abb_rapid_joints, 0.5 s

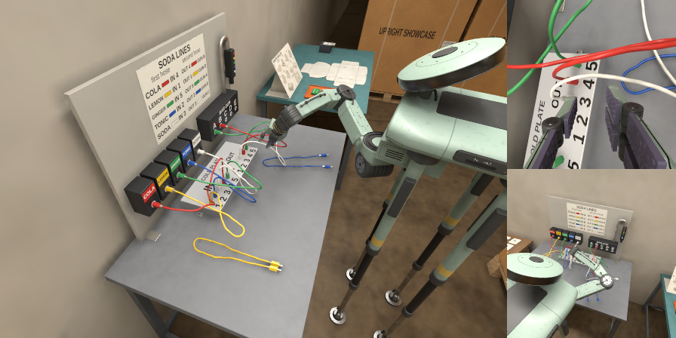R joints 52 105 -69 129 78 -100 -32, 691 53 177, 57 -18 -80, -80 -35 -48, 32. Torso joints 618. Base. Camera 170 938 915, 41 -62 -66, -84 -55 -1
MoveAbsJ [51.6,105.0,-69.2,128.6,78.1,-100.3,-32.0], vmax, fine, tool0;
g_MoveTo 32.4;
Set_torso [617.8];
Set_base [0.0,0.0,0.0];

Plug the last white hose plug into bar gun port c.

MoveAbsJ [60.2,102.3,-68.5,120.4,82.3,-98.6,-4.4], vmax, fine, tool0;
Set_base [0.1,0.0,0.0];
